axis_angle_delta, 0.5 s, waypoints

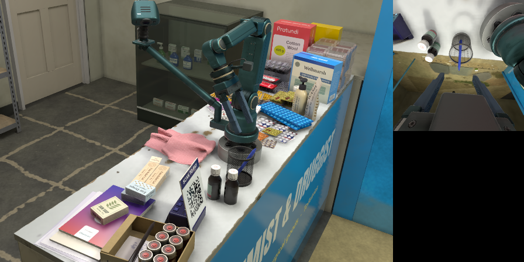R 142 62 1094, 0 50 -87, -100 0 0, 70. Camera 1157 482 1627, -77 -44 -46, -51 86 4

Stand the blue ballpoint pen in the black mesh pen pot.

position: -0.1 -0.5 2.9; rotation: -1.00 0.06 -0.01 1.3
